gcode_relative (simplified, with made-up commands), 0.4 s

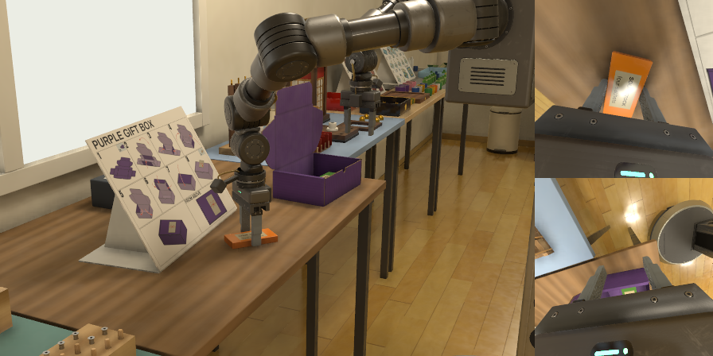R 490 -219 141, 0 0 -100, -100 1 0, 65. L 482 420 15, 0 0 -100, 81 -59 0, 55. Base. Camera -255 1600 546, 49 -83 -27, -86 -51 0

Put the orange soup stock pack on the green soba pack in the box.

T1 G91 G1 X-0.2 Y0.4 Z0.0
T2 G91 G1 X3.1 Y-62.0 Z65.8 A-0.2 B0.0 C6.0 S50.1
